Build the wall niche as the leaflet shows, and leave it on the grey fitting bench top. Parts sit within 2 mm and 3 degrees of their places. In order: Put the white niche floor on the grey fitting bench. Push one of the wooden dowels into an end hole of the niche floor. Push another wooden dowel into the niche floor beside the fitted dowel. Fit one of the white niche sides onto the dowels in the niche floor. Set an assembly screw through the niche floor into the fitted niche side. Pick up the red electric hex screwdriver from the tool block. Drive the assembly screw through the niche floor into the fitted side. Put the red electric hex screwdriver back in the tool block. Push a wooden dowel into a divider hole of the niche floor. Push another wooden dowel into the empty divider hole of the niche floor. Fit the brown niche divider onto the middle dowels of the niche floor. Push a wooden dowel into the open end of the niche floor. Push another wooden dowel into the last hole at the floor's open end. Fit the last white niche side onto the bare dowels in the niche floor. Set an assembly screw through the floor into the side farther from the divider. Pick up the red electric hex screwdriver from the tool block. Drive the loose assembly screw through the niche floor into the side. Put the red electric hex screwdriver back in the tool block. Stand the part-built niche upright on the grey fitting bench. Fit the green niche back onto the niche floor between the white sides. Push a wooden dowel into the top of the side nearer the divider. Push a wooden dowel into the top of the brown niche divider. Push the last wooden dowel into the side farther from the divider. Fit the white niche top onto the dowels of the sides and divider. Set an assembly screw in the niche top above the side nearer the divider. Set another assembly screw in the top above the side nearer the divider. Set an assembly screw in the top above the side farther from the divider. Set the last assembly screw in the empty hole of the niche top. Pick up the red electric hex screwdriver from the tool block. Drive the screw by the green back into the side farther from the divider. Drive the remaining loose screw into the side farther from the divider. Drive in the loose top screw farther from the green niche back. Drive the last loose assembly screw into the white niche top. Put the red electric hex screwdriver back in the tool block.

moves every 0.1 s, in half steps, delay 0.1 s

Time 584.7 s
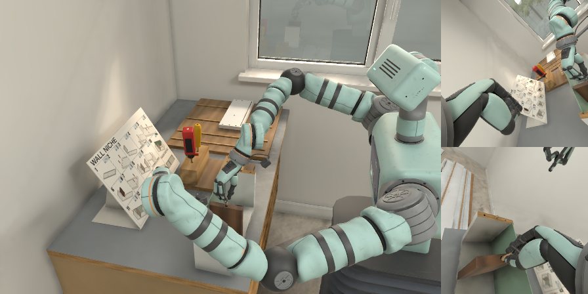C531 R498674464501600496413499452002t513532605i520547606m506546605e556610538 L460635422488591541524542413000t518463567i514460605m505463563e524650377

R502504501
R504506501
hold
hold
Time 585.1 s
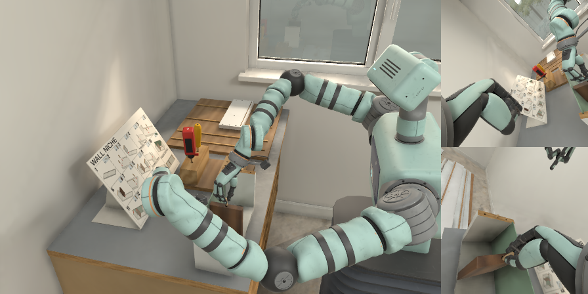C531 R498675464501600496413499452002t513532604i520547606m506546605e556611538 L460635422488591541524542413000t518463567i514460605m505463563e524650377

hold
R503494503
R502492501
hold
R502498499
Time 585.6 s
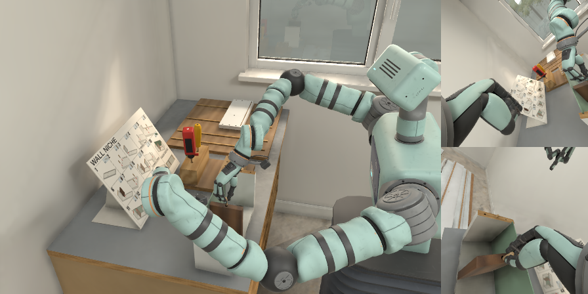C531 R498675464501600496413499452002t513532605i520547606m506546605e556611538 L460635422488591541524542413000t518463567i514460605m505463563e524650377

R504500499
R504504501
hold
hold
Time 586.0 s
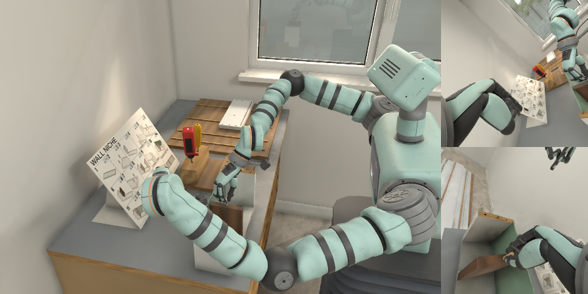C531 R498676463501600496413499452002t513532605i520547606m506546605e556612538 L460635422488591541524542413000t518463567i514460605m505463563e524650377

hold
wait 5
R502496499
hold
R504498501
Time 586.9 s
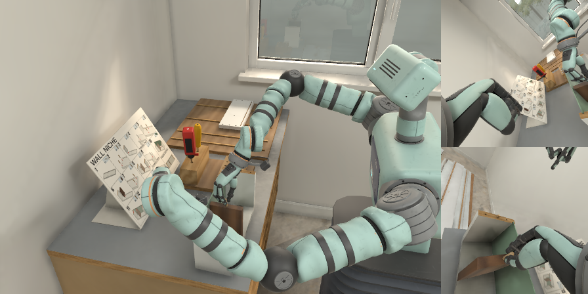C531 R498676463501600496413499452002t513532605i520547606m506546605e556612537 L460635422488591541524542413000t518463567i514460605m505463563e524650377

hold
R503500503
hold
hold
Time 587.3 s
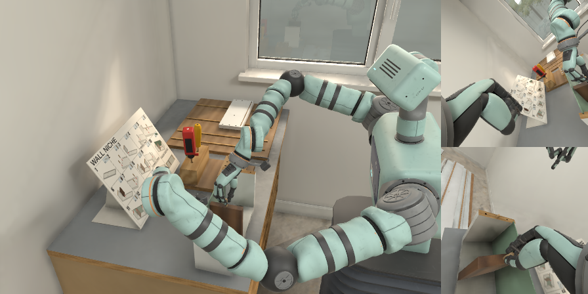C531 R498676463501600496413499452002t513531605i520546606m506546605e556612538 L460635422488591541524542413000t518463567i514460605m505463563e524650377

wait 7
Rt500501500
Rt500501500i500500501
Rt500499500i500501500m500501500
Rt500498500i500502500m500502500
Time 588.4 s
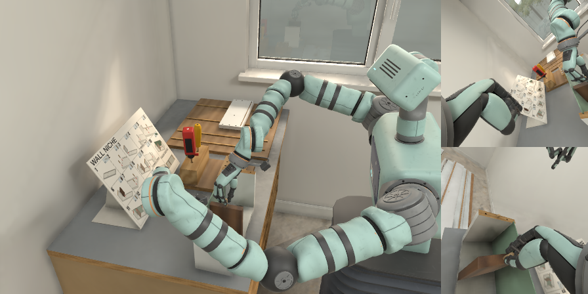C531 R498676463501600496413499452003t512531605i520547606m506546605e556612538 L460635422488591541524542413000t518463567i514460605m505463563e524650377

Rt500497500i500503499m500503500
Rt500497500i500504500m500504500
Rt500493500i500508500m500508500
hold
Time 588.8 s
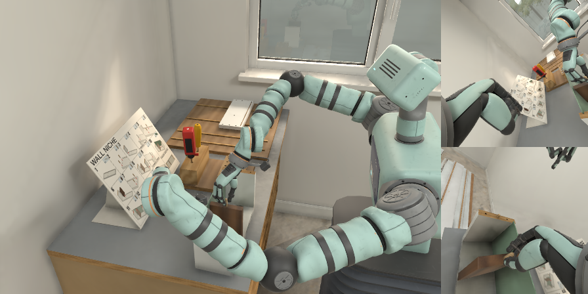C531 R498676463501600496413499452009t512528605i520550606m506550605e556612538 L460635422488591541524542413000t518463567i514460605m505463563e524650377

hold
Rt500499500i500501500
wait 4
R504492501
R504484501504500501500
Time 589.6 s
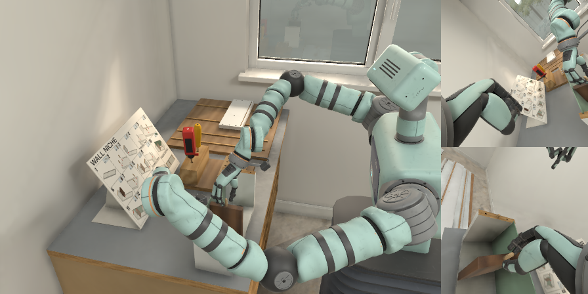C531 R498676463501600496413499452020t512523605i520555606m506556605e556612538 L460635422488591541524542413000t518463567i514460605m505463563e524650377

R502478501506500502500
R502474499506500502500
R501478498
R493484496
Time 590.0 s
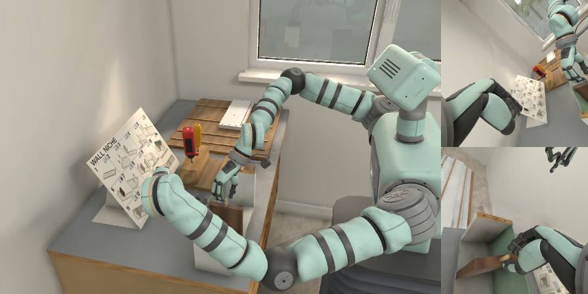C531 R498672463500600499413500452020t512523605i520555606m506556605e556609536 L460635422488591541524542413000t518463567i514460605m505463563e524650377

R487488493
R487492493
R491496496501500502500
hold
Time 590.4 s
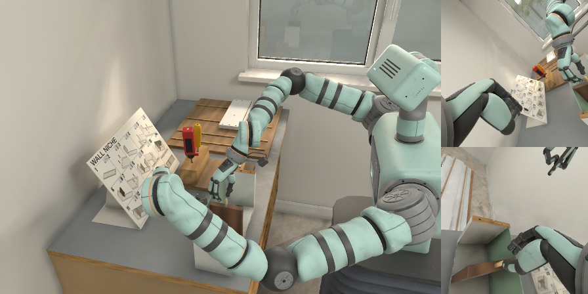C531 R495670462501600500413500451020t512523605i520555606m506556605e555609534 L460635422488591541524542413000t518463567i514460605m505463563e524650377

hold
hold
hold
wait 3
R504504501
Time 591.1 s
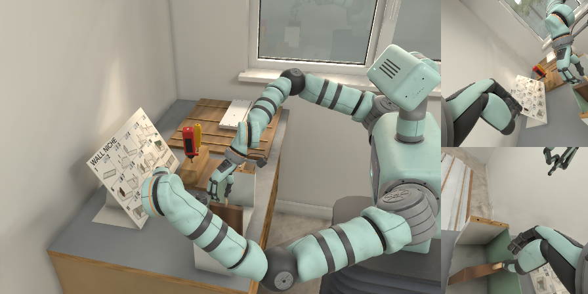C531 R494670461500600500413500452020t512523605i520555606m506556605e555609533 L460635422488591541524542413000t518463567i514460605m505463563e524650377

R502510501
R502512501
R504512501
R503512503
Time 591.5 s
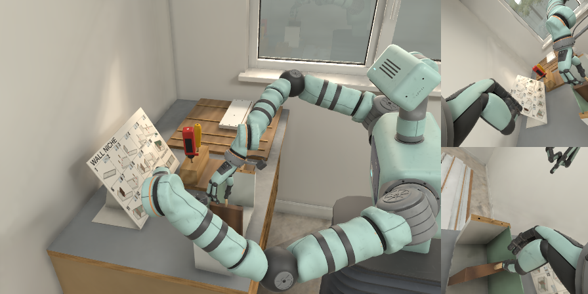C531 R494673461500600500413500451020t512523605i520555606m506556605e554610533 L460635422488591541524542413000t518463567i514460605m505463563e524650377

R501514502t501500499e497506495
R501516502
R502518501
R502520501
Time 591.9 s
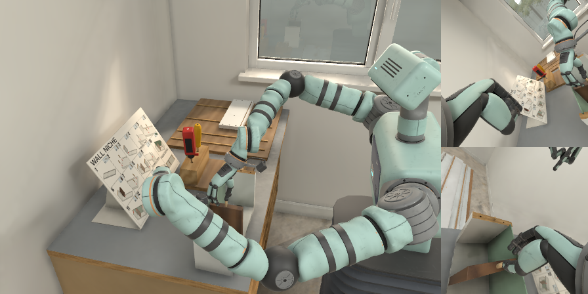C531 R494675461500600500413500451020t512523604i520555606m506556605e554610532 L460635422488591541524542413000t518463567i514460605m505463563e525650377

R501520502
R501522502t502499501
R499522502
R499518502
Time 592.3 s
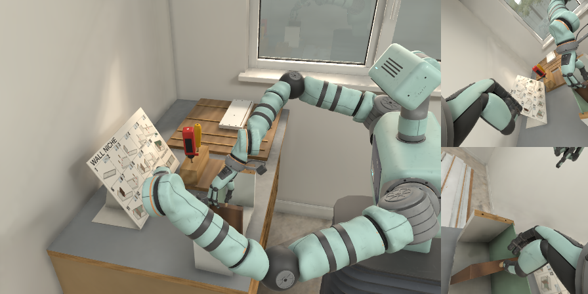C531 R494677461500600500413500452019t512524603i520555606m506556605e554612532 L461635422488591541524542413000t518463567i514460605m505463563e525650377

Rt502499502
hold
Rt503498502
R499514502
R499498502
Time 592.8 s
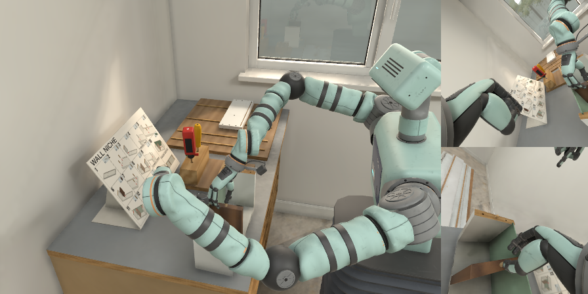C531 R494677461500600500413500451019t512524604i520555606m506556605e554612532 L461635422488591541524542413000t518463567i514460605m505463563e525650377

R500480506
R506466526498504501500t502498501
R511464553498506501500t500500499
R513478578500508500500t498501499
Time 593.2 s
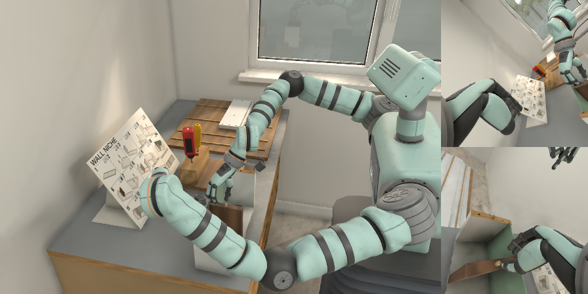C531 R494674464500600500412500453021t514522605i520555606m506556605e555610535 L459635422489591541524542413000t518463567i514460605m505463563e525650377

R512490594500510500500
R510498602500510500500
R508500601500510500500
R509498600501510498500e541498556
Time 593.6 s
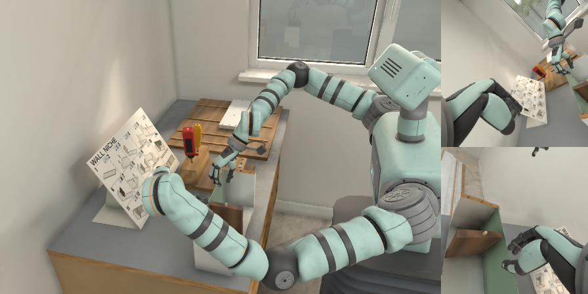C531 R496671483499600500409499459020t513523605i520555606m506556605e563608549 L460635422488591541524542413000t518463567i514460605m505463563e525650377

R509496598501510498500e543498550
R509496598502510501500e544500547
R511498600502510501500
R511498600500510500500
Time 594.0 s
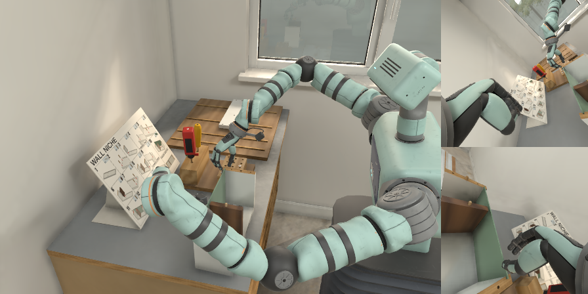C531 R497671505500600500406499466020t513523605i520555606m506556605e573608562 L460635422488591541524542413000t518463567i514460605m505463563e525650377

R509498600500510500500
R509498600501510498500
R509496598502510499500
R509498598502510501500
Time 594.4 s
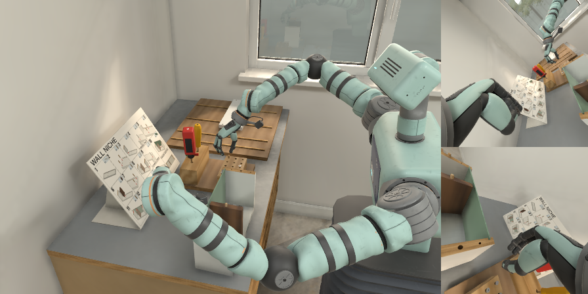C531 R499671528500600499404500473020t513523605i520555606m506556605e584610571 L460635423488591541524542413000t518463567i514460605m505463563e525650377

R509498598500512500500
R509498600500512500500
R509500598500510500500
R509510593500510500500e516512510
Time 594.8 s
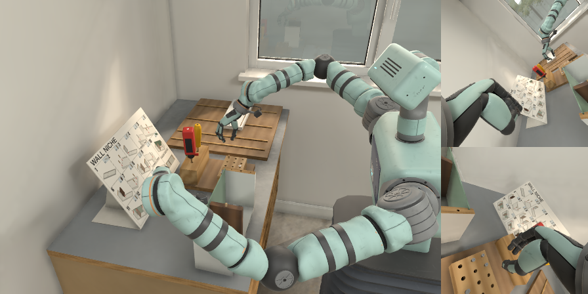C531 R500671550500600499402500481020t513523605i520555606m506556605e592612577 L460635423488591541524542413000t518463567i514460605m505463563e525650377

R508526587502510501500e512518509
R507554562502508501500e497526505
R503578534502506501500
R503580513
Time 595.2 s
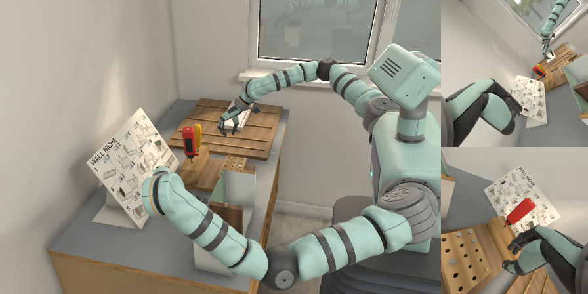C531 R502678568500600499401500488020t513523605i520555606m506556605e596616579 L460635423488591541524542413000t518463567i514460605m505463563e525650377

R503572503500502500500
R503552497
R503532497
R503516497
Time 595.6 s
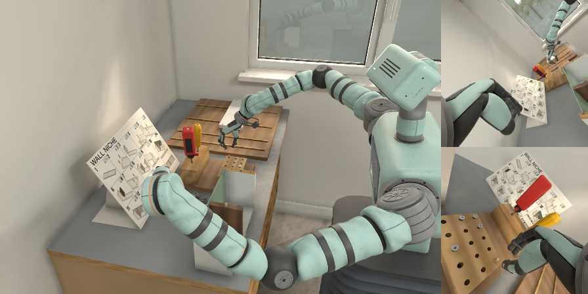C531 R502694570500600499401500490020t513523605i520555606m506556605e593623579 L460635423488591540524542412000t518463567i514460605m505463563e524650377

R502502499
hold
hold
hold
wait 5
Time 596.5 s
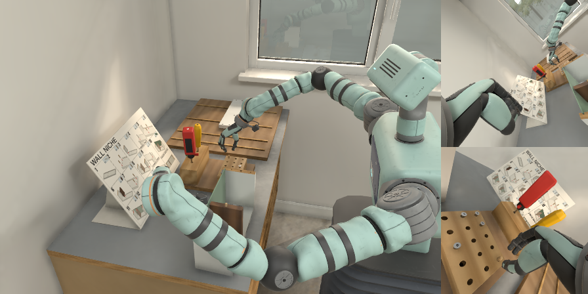C531 R502697570500600500401500490020t513523605i520555606m506556605e593624579 L460635423488591541524542412000t518463567i514460605m505463563e524650377

hold
R501496496
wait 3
R502508499
R501518498
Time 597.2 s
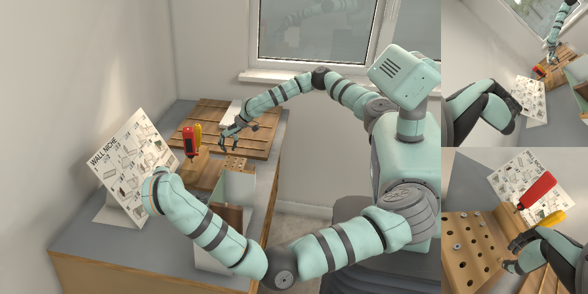C531 R501697570500600500401500490020t513523605i520555606m506556605e592624579 L460635423488591541524542413000t518463567i514460605m505463563e524650377

R501522498
R501522498
R502520499
R502516499
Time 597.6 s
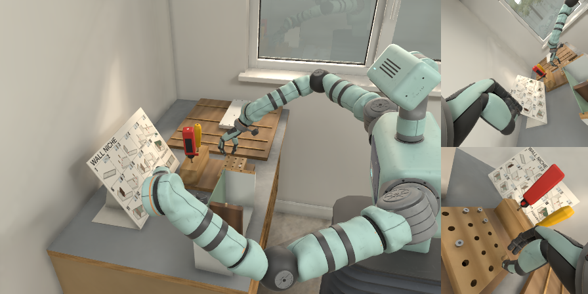C531 R501702570500600500401500490020t513523605i520555606m506556605e591627578 L460635423488591541524542412000t518463567i514460605m505463563e524650377

hold
hold
hold
Rt500505500i500494500m500495500
hold
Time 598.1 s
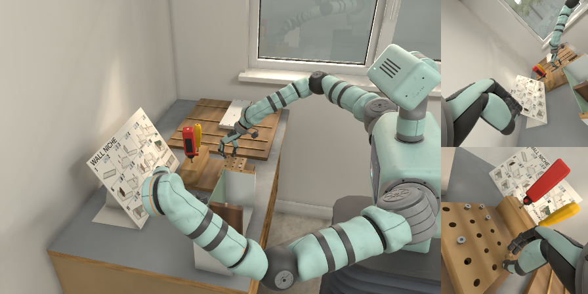C531 R501704570500600500401500490020t513523605i520555606m506556605e590628578 L460635423488591541524542412000t518463567i514460605m505463563e524650377

Rt500505500i500493500m500495500
R502498499t500505500m500495500
Rt500502499i500498499m500499500
Rt500506498i499496498m499497499
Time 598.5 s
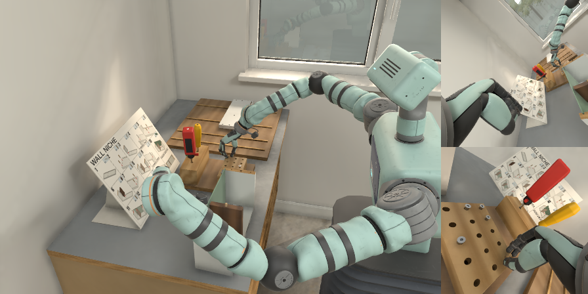C531 R501704570500600500401500490008t513529605i520548606m506550605e590628578 L460635423488591541524542412000t518463567i514460605m505463563e524650377

Rt500501500i500499500m500499500
Rt500504499i500497499m500498499
Rt501504499m500498499
R502496499i499496499
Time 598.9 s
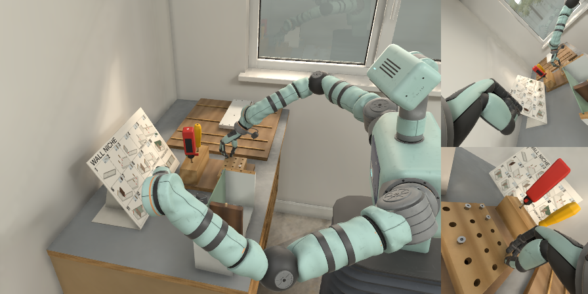C531 R501704570500600500401500490004t512531604i520547605m505548605e590628578 L460635423488591541524542412000t518463567i514460605m505463563e524650377

Rt501504499
hold
hold
R502480499m500499500
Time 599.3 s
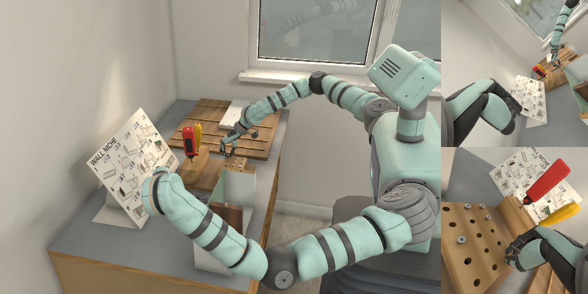C531 R501704570500600500401500490002t512532604i520546605m505546604e590628578 L460635423488591541524542412000t518463567i514460605m505463563e524650377

R502460499t501504499i499496498
R502444499
R502432499t502505499e506468500
R502416499e509458498
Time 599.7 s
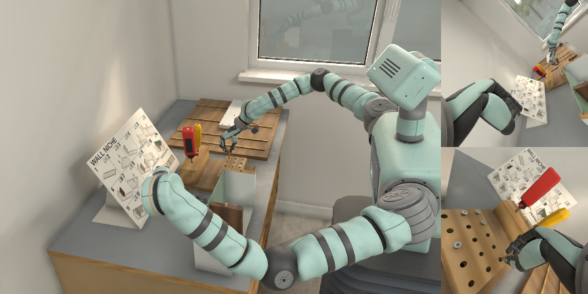C531 R501697570500600500400500490001t512532604i519546605m505546604e592625579 L460635423488591541524542412000t518463567i514460605m505463563e524650377

R503402497i500496499m500499500e513460499
R503398490i499495499
R504404478500498500500t502505498
R509426451500496500500
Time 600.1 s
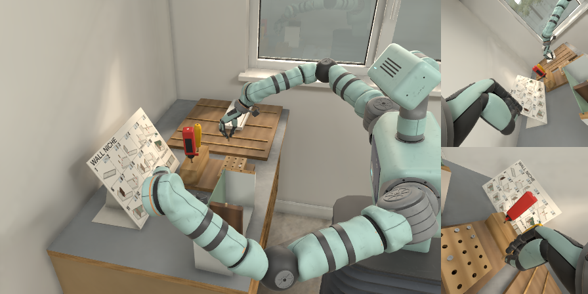C531 R501677569500600500401500490000t513533604i520546605m505545604e596616579 L460635423488591541524542413000t518463567i514460605m505463563e525650377

R513452421t501503499
R512474406500496500500t501502500i500496499
R514490400
R514496398500496500500m500501501e474482483
